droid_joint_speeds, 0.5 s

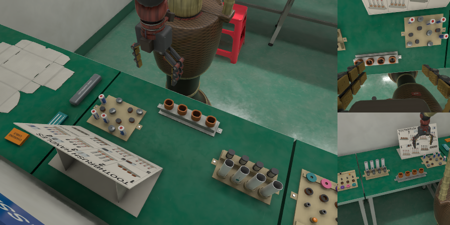R joints -16 0 32 101 0 46 16, 498 138 285, 0 0 -100, 0 -100 0, 132. Torso joints 298. Base. Camera 895 424 787, -47 -29 -84, -50 86 -2

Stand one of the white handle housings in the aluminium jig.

[-0.24, 0.18, -0.09, -0.24, -0.01, 0.15, 0.74, 0.38, 0.000, 0.000, 0.000, 0.000]
